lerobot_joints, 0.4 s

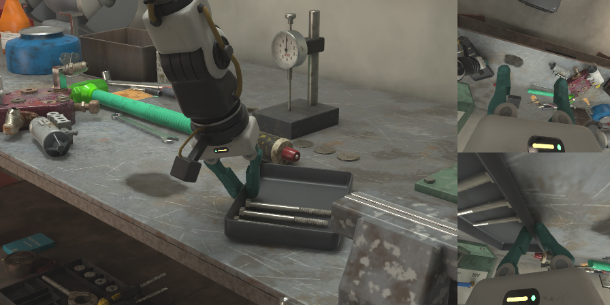R joints 3 61 3 92 -25 5 -9, 558 -187 26, 37 -1 -93, -48 86 -20, 3. L joints -22 14 3 112 -1 54 25, 402 23 278, 0 0 -100, 0 100 0, 72. Torso joints 742. Camera -29 -799 373, 64 69 -33, 73 -68 -2
{"right_j1.pos": 3.0, "right_j2.pos": 61.3, "right_j3.pos": 2.6, "right_j4.pos": 92.3, "right_j5.pos": -25.0, "right_j6.pos": 4.7, "right_j7.pos": -8.6, "right_grip.pos": 4, "left_j1.pos": -21.6, "left_j2.pos": 13.9, "left_j3.pos": 3.2, "left_j4.pos": 111.6, "left_j5.pos": -1.0, "left_j6.pos": 54.5, "left_j7.pos": 25.3, "left_grip.pos": 100, "t1.pos": 742.2}

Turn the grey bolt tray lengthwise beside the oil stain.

{"right_j1.pos": 9.4, "right_j2.pos": 58.7, "right_j3.pos": 10.3, "right_j4.pos": 100.4, "right_j5.pos": -34.8, "right_j6.pos": 1.2, "right_j7.pos": -20.5, "right_grip.pos": 0, "left_j1.pos": -21.6, "left_j2.pos": 13.9, "left_j3.pos": 3.2, "left_j4.pos": 111.7, "left_j5.pos": -1.0, "left_j6.pos": 54.4, "left_j7.pos": 25.3, "left_grip.pos": 100, "t1.pos": 742.3}
